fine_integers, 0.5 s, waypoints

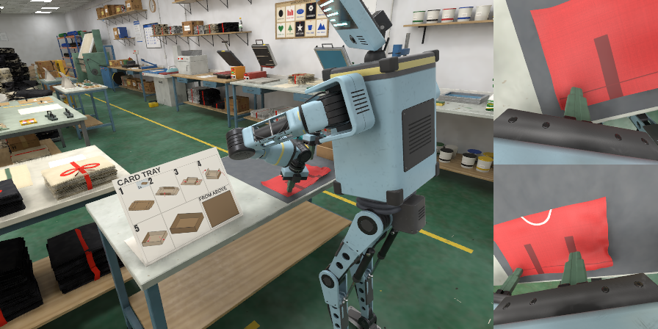R 362 -90 893, 1 13 -99, 0 -99 -13, 0. L 298 137 819, 30 -1 -95, -47 -87 -14, 0. Base. Camera -525 1045 1474, 72 -58 -40, -64 -76 -5
36231,-9018,89308,-30062,-13,-131,0,29779,13707,81887,-29387,7806,-4560,0,0,0,0

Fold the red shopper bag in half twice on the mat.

36260,-9002,89326,-30063,-14,-131,0,29818,14280,81695,-29344,7804,-4541,0,0,-8,-2
